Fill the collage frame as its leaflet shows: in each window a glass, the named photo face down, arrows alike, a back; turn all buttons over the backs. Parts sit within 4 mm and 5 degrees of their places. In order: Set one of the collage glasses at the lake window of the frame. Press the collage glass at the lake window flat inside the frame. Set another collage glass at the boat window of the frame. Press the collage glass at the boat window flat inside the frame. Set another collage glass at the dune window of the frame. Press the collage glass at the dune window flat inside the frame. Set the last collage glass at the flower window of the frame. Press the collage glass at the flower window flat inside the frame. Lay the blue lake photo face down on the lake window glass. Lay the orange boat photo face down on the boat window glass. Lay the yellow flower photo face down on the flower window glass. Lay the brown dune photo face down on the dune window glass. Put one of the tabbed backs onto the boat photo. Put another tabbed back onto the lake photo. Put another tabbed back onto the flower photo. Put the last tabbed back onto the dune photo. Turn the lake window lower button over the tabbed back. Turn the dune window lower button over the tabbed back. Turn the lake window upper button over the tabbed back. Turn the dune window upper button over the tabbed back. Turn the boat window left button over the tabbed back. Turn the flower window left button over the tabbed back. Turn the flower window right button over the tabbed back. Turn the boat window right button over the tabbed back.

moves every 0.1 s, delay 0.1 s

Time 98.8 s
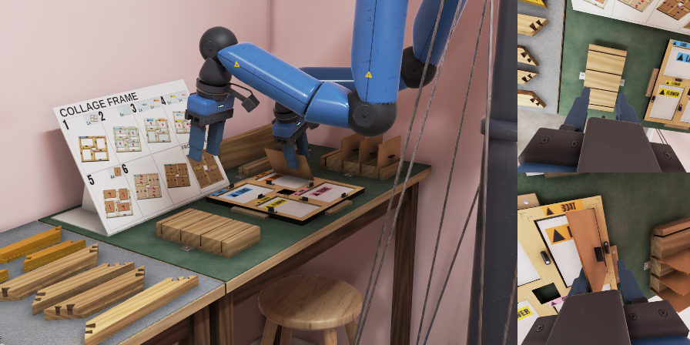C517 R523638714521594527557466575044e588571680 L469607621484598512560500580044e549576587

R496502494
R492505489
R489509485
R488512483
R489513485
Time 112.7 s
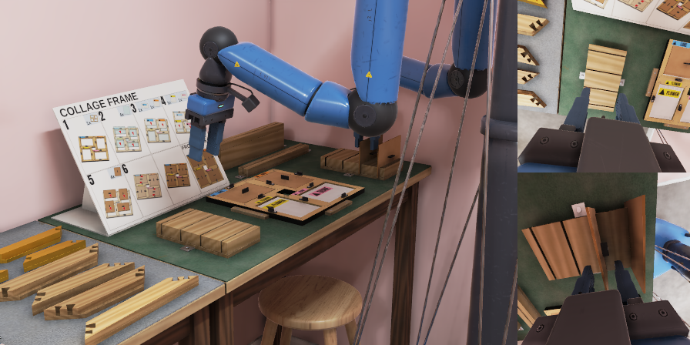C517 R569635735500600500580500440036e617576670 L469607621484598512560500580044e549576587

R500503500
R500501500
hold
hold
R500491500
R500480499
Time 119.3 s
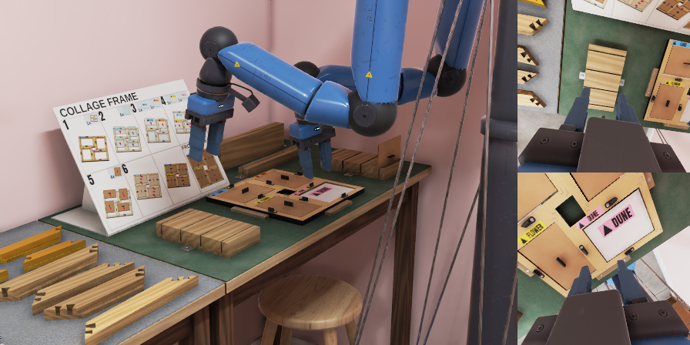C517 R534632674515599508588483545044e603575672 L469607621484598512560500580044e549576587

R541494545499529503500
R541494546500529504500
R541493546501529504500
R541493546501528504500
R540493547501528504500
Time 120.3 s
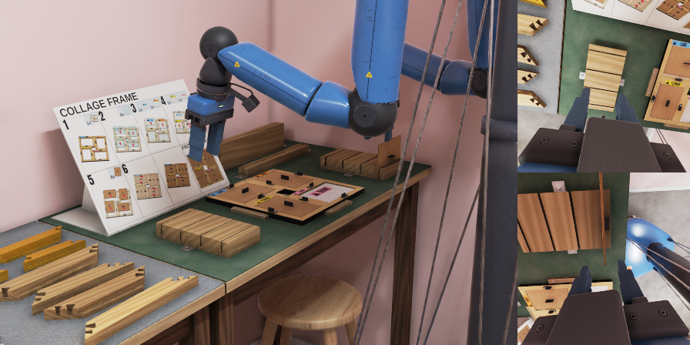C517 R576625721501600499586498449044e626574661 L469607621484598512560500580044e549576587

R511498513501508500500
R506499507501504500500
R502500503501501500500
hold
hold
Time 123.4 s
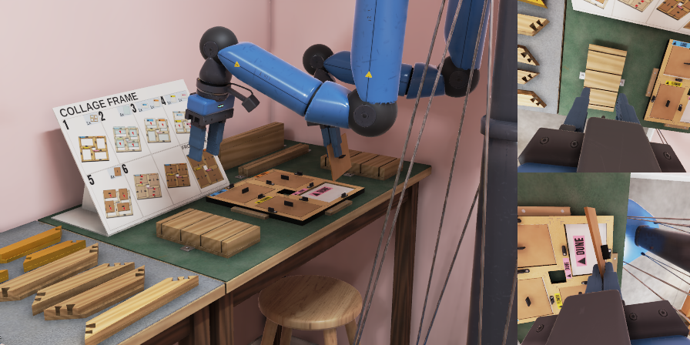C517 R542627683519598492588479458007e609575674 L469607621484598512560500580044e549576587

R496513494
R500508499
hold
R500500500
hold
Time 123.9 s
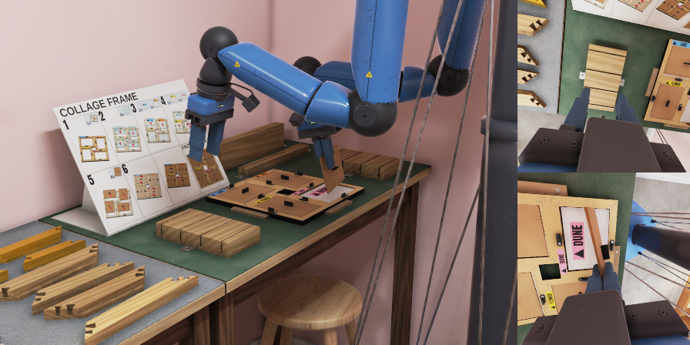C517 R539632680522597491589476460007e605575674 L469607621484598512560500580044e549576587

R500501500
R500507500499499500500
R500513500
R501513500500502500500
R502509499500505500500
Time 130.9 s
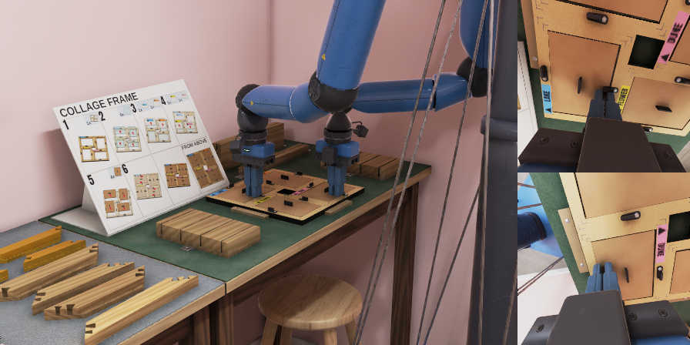C517 R544649680500600500420500560006e622575672 L494649679500600500580499440007e534570613

R498486502 L498486502501500501500
R491486512 L492485511502500503500
R484491524 L485490522504500504500
R476495537 L477495536505500507500
R472499545 L472499545506500508500
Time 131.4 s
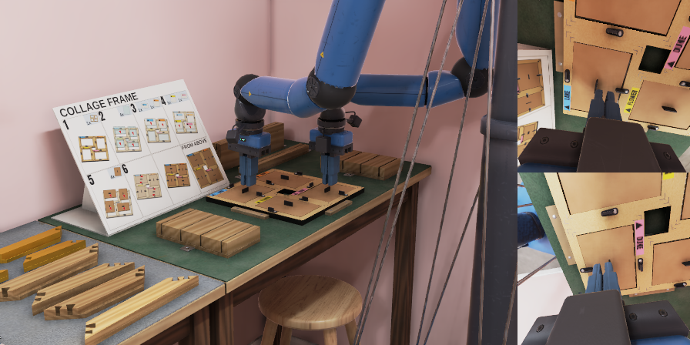C517 R539643687500600500420500560006e619576673 L489643686495600504580506440006e533569616

R474503542 L475502543506500508500
R479506533 L480504534505500507500
R489510519 L490509519503500504500
R498512506 L498512506502500502500
R506509496 L506509495
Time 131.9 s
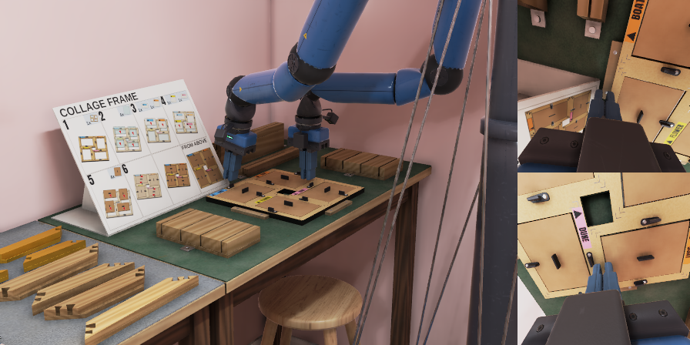C517 R529647704500600500420500560006e603575677 L479646704484598512579519441006e525560631

R511503490 L510504489
R512501486 L512502486
R511500485 L510501486
R507500487 L507500487
R504499490 L504499489
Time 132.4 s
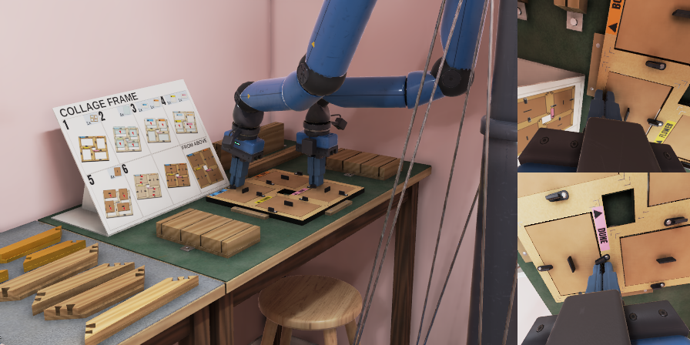C517 R533649699500600501420500560006e608575675 L483648699484598513578521441006e529564625

R502493495 L503493495
R499487500 L503487497
R488487503 L506487486499500499500
R475491504 L510492470497500497500
R459495505 L513497454496500495500
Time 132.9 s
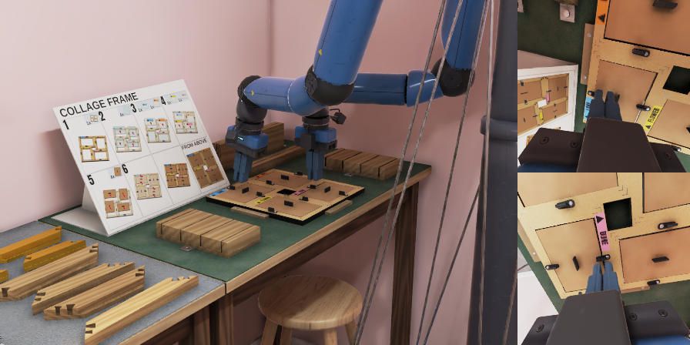C517 R531644698500600500420499560006e608575675 L486643692485598511579519441006e533568618

R447498506 L515500442496500493500
R444499506 L517502437495500493500
R448500505 L517502439495500494500
R459503505 L516503448495500494500
R471506505 L513506459496500495500
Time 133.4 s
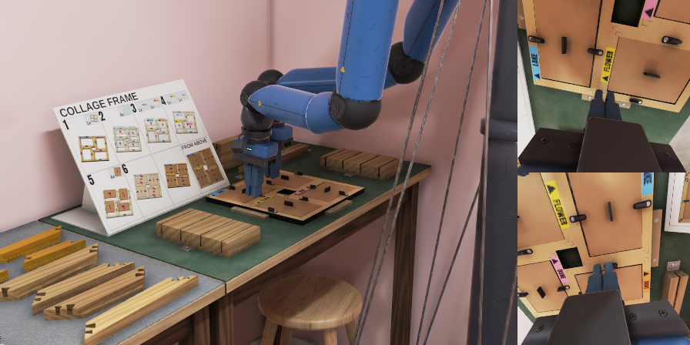C517 R503644701500600500420500560006e582569681 L495643661496600504580505440006e543575597

R485510505 L509511475497500497500
R497512505 L507515490
R506509508 L508511503
R511503511 L511504510
R514500512 L513500512
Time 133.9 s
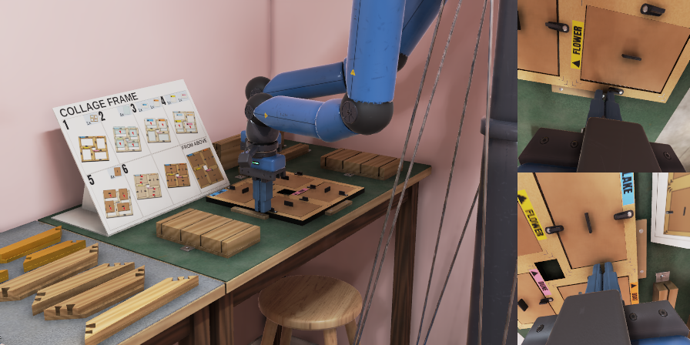C517 R499649704500600500420500560006e572564684 L500649653500600500580500440006e548576590

R514500510 L514499511
R513500507 L513499508
R510498504 L511499504
R505492502 L506493502
R503487503 L503487503
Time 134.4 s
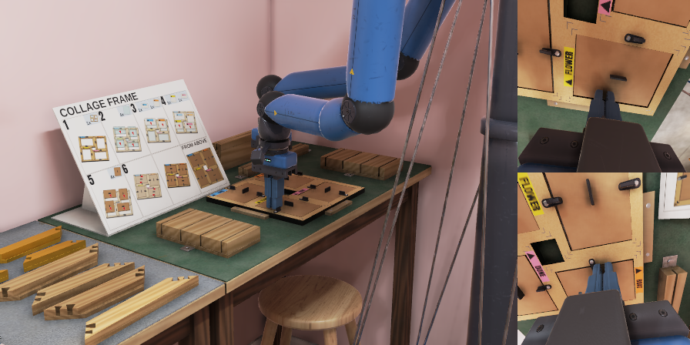C517 R506648708500600500420500560006e579567685 L506648658500600500580500440006e548576591

R512487509 L512487509
R525491517 L524491517
R537496524 L537495525
R545500529 L545498529
R542503526 L542502526
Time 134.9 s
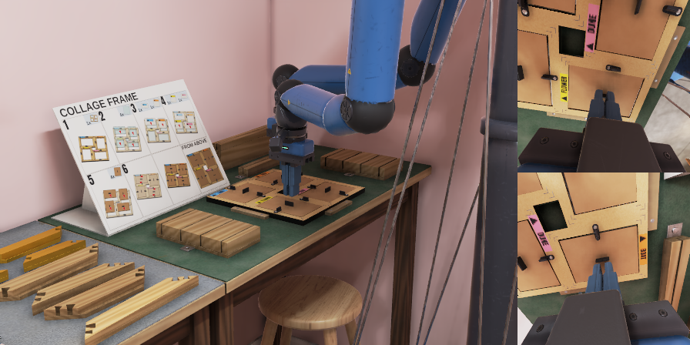C517 R518643717500600500420500560006e588571684 L519643666500600500580501440006e548575592

R533506520 L533506520
R519511511 L519511511
R505514502 L506515502
R495510494 L495510494
R489503489 L489503489
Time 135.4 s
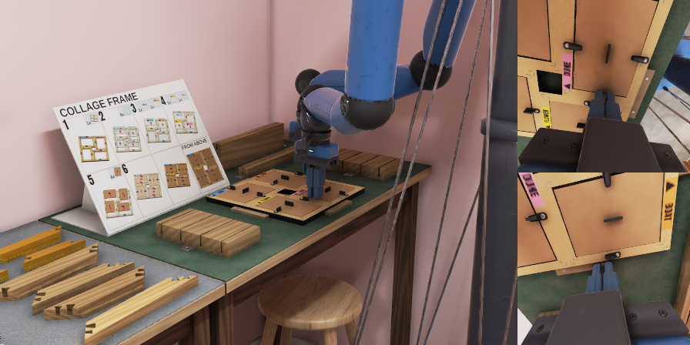C517 R530648724500600500420500560006e597573684 L530648673500600500580500440006e549575597

R487500488 L487501488
R486500489 L487501489
R487500493 L487500492
R489499496 L489499496
R493499498 L493500498
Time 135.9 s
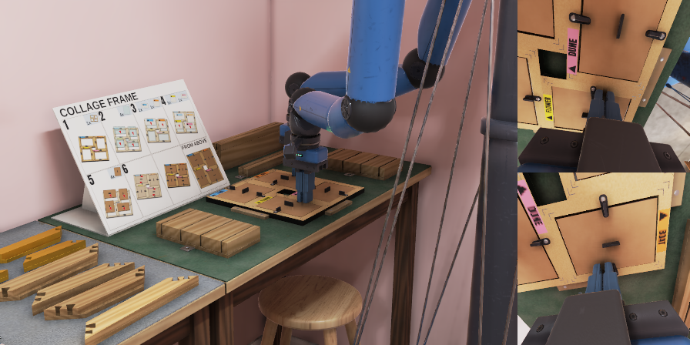C517 R523649719500600501420500560006e593572684 L524649668500600501580500440006e549575593

hold
L499500500
hold
R500498500 L499498500
R500490500 L499490500
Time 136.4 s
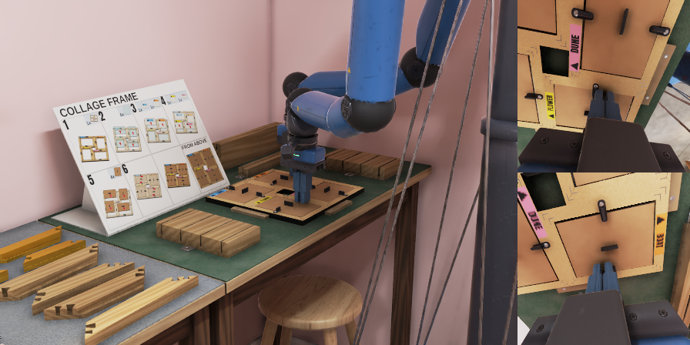C517 R522649718500600500420500560006e592572684 L523648668500600500580500440006e549575593

R500480501500500501512 L498480499500500500512
R504473504 L491471492
R510471507500500500530 L484469482500500500530
R514474509 L477474474
R517480512500500499534 L473481469500500500540
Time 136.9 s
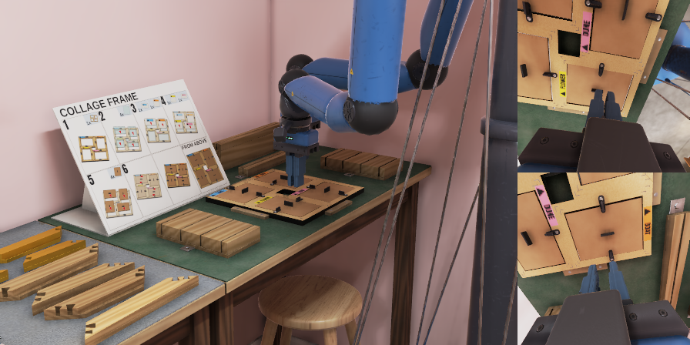C517 R524636720499600500420499560027e595573683 L517636663500600501580500440014e549576590

R517485513 L471485467499500500533
R516487513500500500517 L471487468499500500530
R514489512 L474489473
R512491509500500500504 L480491478499500501506
R509494506 L486494484
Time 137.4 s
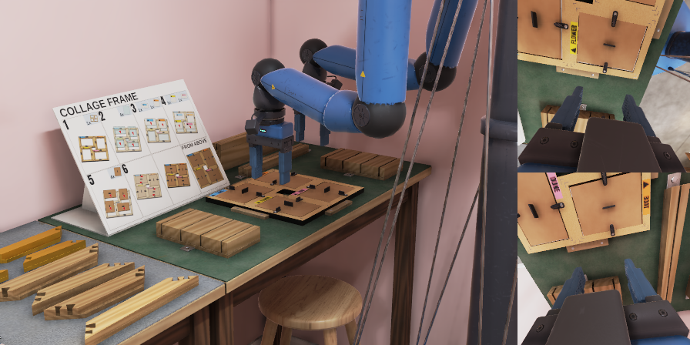C517 R533628727499600500420499560070e600574683 L503628646501600501580500440070e552576584

R505496504 L491496490
R502498502 L496498495500500500500
hold
hold
hold
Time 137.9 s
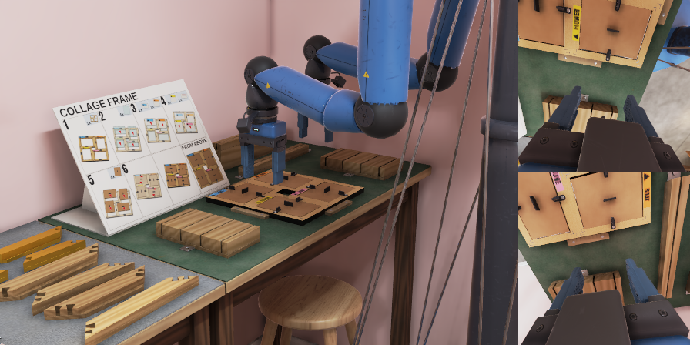C517 R535627729499600500420499560070e601574683 L500627643500600500580500440070e553576584

hold
L500500500
hold
hold
hold
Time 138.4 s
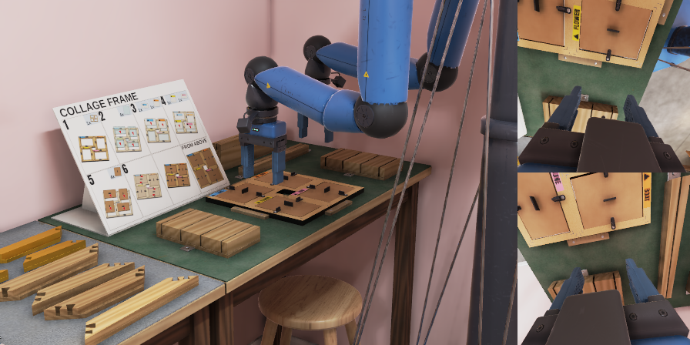C517 R535627729499600500420499560070e601574683 L499627643500600500580500440070e553576584

hold
hold
hold
hold
hold
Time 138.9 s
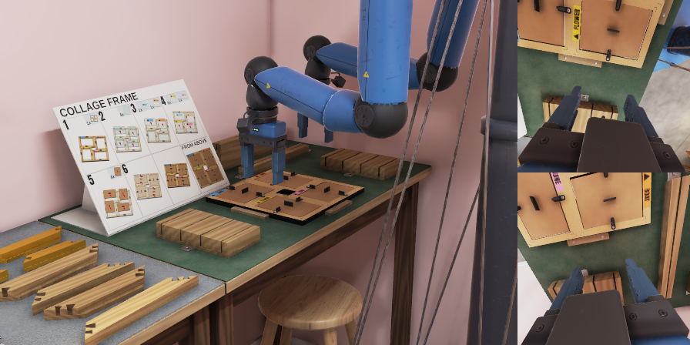C517 R535627729499600500420499560070e601574683 L499627643500600500580500440070e553576584

done
